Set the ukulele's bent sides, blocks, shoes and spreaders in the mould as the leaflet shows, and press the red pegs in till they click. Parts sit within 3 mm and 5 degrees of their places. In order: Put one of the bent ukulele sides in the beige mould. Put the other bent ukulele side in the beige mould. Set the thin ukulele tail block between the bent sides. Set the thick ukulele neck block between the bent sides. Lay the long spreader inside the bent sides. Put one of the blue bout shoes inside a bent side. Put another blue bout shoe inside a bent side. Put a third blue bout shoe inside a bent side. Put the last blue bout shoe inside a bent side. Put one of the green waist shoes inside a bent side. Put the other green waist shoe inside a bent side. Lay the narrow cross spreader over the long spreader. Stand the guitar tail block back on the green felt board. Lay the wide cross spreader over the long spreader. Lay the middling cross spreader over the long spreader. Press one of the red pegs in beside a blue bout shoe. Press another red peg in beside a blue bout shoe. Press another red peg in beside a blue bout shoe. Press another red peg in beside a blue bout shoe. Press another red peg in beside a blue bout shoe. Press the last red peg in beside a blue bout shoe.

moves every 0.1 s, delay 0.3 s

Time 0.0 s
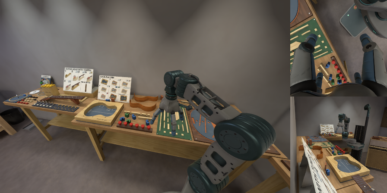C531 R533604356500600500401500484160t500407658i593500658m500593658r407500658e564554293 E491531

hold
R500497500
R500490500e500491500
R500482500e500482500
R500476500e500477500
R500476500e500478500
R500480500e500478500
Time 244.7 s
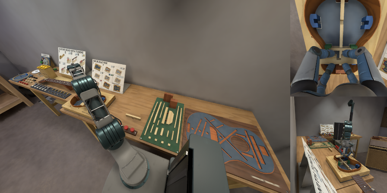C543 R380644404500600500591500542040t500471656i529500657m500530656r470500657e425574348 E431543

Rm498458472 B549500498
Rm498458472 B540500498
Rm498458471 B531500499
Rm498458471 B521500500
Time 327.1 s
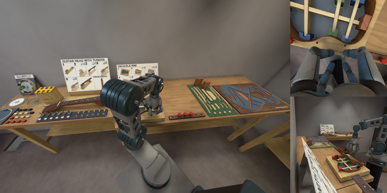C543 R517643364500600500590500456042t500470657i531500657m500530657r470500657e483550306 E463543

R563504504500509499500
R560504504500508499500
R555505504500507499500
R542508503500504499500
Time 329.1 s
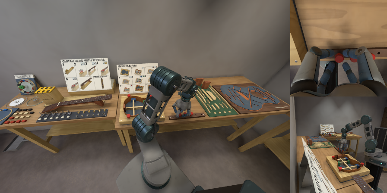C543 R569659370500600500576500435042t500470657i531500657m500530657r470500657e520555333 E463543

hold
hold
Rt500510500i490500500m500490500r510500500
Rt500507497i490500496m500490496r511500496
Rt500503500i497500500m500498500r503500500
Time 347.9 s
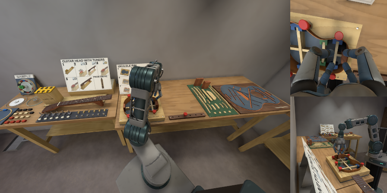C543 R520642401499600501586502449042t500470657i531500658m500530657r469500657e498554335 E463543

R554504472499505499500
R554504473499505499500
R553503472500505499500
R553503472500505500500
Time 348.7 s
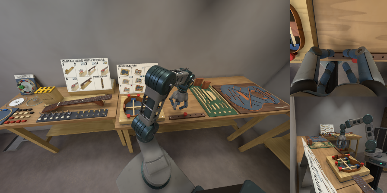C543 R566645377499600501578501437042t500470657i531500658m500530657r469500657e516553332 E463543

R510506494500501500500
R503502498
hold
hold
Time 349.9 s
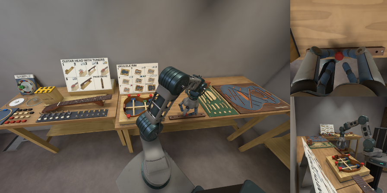C543 R582656371500600500576500434042t500470657i531500658m500530657r469500657e529557335 E463543

hold
hold
hold
Rt500510500i494500500m500490500r510500500
hold
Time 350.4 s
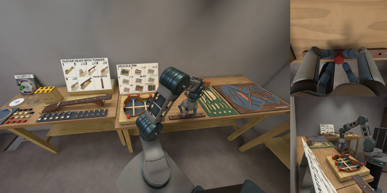C543 R582660371501600500576499434042t500470657i531500658m500530657r469500657e530557336 E463543

Rt500505500i494500500m500495500r505500500
Ri494500500r504500500
Rt500504499i494500498m500494498r506500498
Rt500513494i483500491m500481491r518500491
Rt500519491i474500485m500472485r527500485
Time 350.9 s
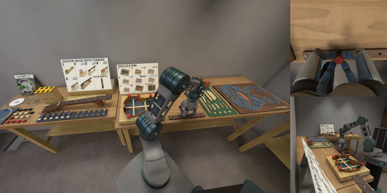C543 R582660371501600500576499434028t500477658i525500658m500524658r476500658e530557336 E463543

Rt500513493i482500490m500479489r520500489
Rt500512494i483500491m500480490r519500490
Ri484500492m500481491r518500491
Rm500480490
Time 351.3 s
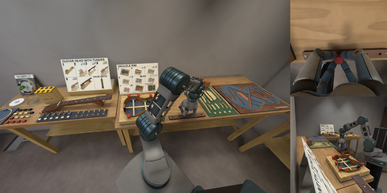C543 R582660371501600500576499434024t500479657i522500657m500522657r479500657e530557336 E463543

Ri483500491r519500490
hold
R499498500
R497489499500499500500
R491479496500497500500
R474477489501491501500
R456481482502484503500
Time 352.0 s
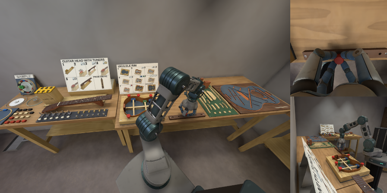C543 R582659371501600500576499435024t500479657i522500657m500522657r479500657e530557336 E463543

R446486478502478504500t500513494i481500491m500478489r521500489
R442489477501475504500t500515493i478500489m500475487r524500487
R439491480501472505500t500517491i476500486m500473484r526500484
R437491483500470505500t500518491i475500486m500472484r527500484
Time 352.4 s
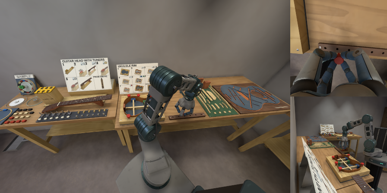C543 R569650366499600502585502448024t500479657i522500657m500522657r479500657e519553330 E463543

R437491489499468506500t500517491
R436491495499468506500r527500484
R436491502499468506500
R435491508498469506500t500518491i475500485m500471483
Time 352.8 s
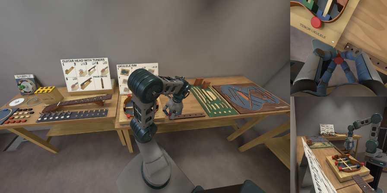C543 R543646358492600502599508486023t500479656i522500656m500522657r479500657e499550318 E463543

R436492513498471506500
R438493515498473506500
R441496515498477505500
R448500514498481504500
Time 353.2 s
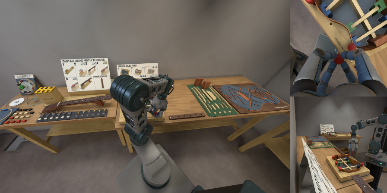C543 R516643359486599495594515530023t500479656i522500656m500522657r479500657e488550310 E463543

R465509510499488502500
R484515505500494502500
R495512502
hold
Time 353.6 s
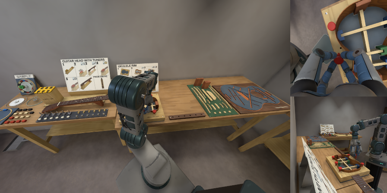C543 R494642365483598487579521557023t500479656i522500656m500522657r479500657e486550310 E463543

Rt500513494i482500491m500478488r521500489
Rt500512495i483500492m500479489r520500490
hold
R501501500
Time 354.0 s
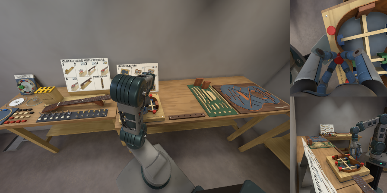C543 R491646366483598486577522559023t500479656i522500656m500522657r479500657e487550312 E463543

R501503500
R501505501t500512494i484500492m500480490r519500490
R501506501
R500506500
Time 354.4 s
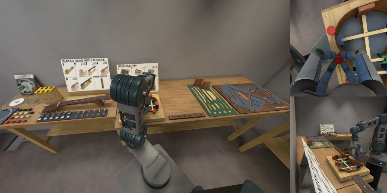C543 R491646366482598487577522559024t500479657i522500657m500522657r479500657e487550312 E463543

R500505500
R501504500
R502503502
R502501502502500498500i483500491m500479489r520500489
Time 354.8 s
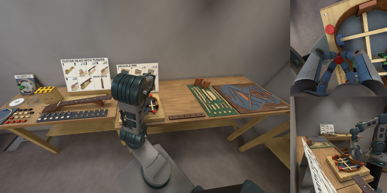C543 R492648366482597486577522559024t500479657i522500657m500522657r479500657e487550314 E463543

R499501500505500494500t500513494i482500491m500477488r521500489
R496500497507500490500i483500492m500479489r520500490
R495501496507500490500r520500489
R495501496507500491500
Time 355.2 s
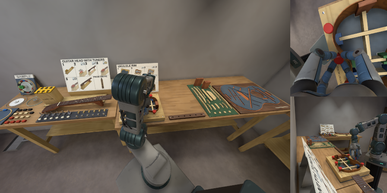C543 R492649366484598488578520560024t500479656i522500657m500522657r479500657e487550314 E463543

R496502497506500492500e488499482
R497504498
R498506499i481500491m500477488r522500489
R500507500t500515492i479500488m500474485r524500486
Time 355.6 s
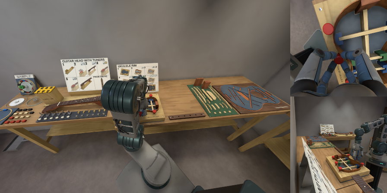C543 R490650365497600498579503561024t500479656i522500657m500522657r479500657e482550305 E463543

R500507499500500500500t500517491i476500486m500472483r527500484
R499508499t500518491i475500486m500470482r528500483
R500509500t500519490i473500485m500469481r530500482
R500510500t500520490i472500484m500468480r531500481
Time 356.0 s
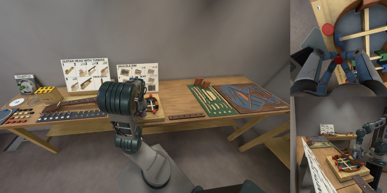C543 R490651365500600500579500561023t500479656i522500656m500522657r479500657e480550303 E463543

R500509500r531500480
Rt500520489i470500482r531500481
R500508500
hold
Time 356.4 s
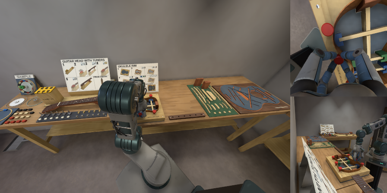C543 R490653365500600500579500561023t500479656i522500656m500521657r479500657e480550304 E463543

hold
R500503499t500515493i478500488m500476487r523500487
R501500499500500500500t500504498i493500497m500493497r507500497
R501499499t500499500i501500500m500501500r499500500
R501499499t500497500i503500500m500503500r497500500
R501497500t500495500i505500500m500505500r494500500
R501495500t500493500i507500500m500507500r492500500
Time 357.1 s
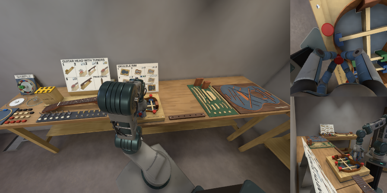C543 R490653364500600501579499561024t500479656i522500656m500522657r479500657e480550303 E463543

R500491500m500505500r494500500
R500488500t500497501i503500501
R500486500t500499501
R499484501
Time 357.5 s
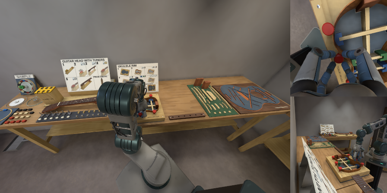C543 R490651364500600501579500561035t500473656i528500657m500527657r473500657e480550302 E463543

R495480508
R490476517r500500501
R485472527
R481470535
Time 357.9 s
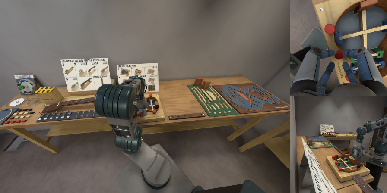C543 R490646365500600501579499561041t500470657i531500658m500530657r470500657e480550299 E463543

R478469540
R478469541
R479471537
R482475533500500500500
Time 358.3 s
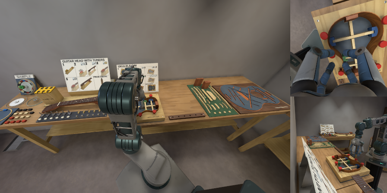C543 R485634375500600501579499561041t500470657i531500658m500530657r470500658e481550305 E463543

R486481525
R491487518
R496493510
hold
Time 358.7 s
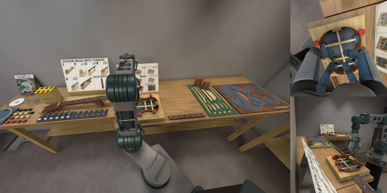C543 R476622390501600500579499561041t500470657i531500658m500530657r470500658e481551318 E463543

hold
hold
hold
Rt500494500i506500500m500506501r494500500
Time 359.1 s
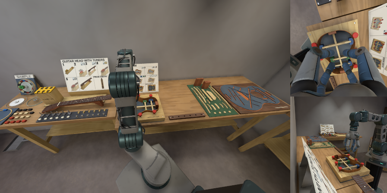C543 R473618395501600500579499561041t500470657i531500658m500530657r470500658e480552323 E463543

Rt500482500i518500500m500518501r482500500
Rt500471500i528500500m500529500r471500500
Rt500465500i535500500m500536500r464500500
Rt500464499i538500499m500538499r462500499
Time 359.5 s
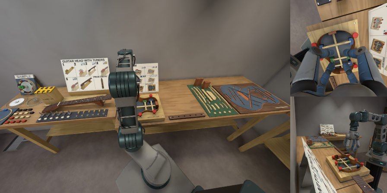C543 R474618395501600500579499561048t500466658i534500658m500533658r467500658e480552323 E463543

Rt500469500i537500499m500537499r464500499
hold
Rt500489500
Rt500496499
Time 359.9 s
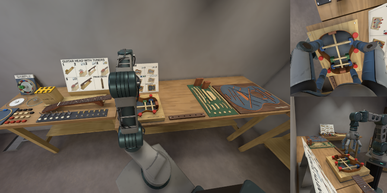C543 R474618395501600500579499561134t500422658i575500659m500575659r425500659e480552323 E463543

hold
hold
hold
hold
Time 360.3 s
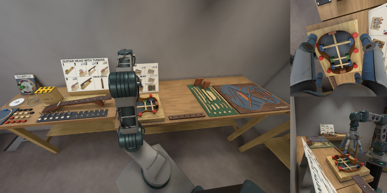C543 R474618395501600500579499561160t500407658i594500657m500594657r407500658e480552323 E463543

hold
hold
hold
hold
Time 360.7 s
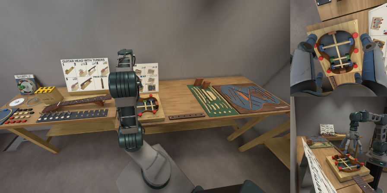C543 R474618395501600500579499561160t500407657i594500657m500594657r407500658e480552323 E463543

hold
hold
hold
hold
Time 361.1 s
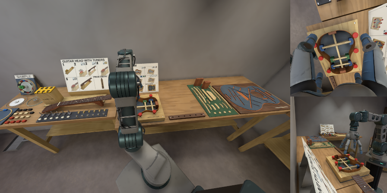C543 R474618395501600500579499561160t500407657i594500657m500594657r407500658e480552323 E463543

done
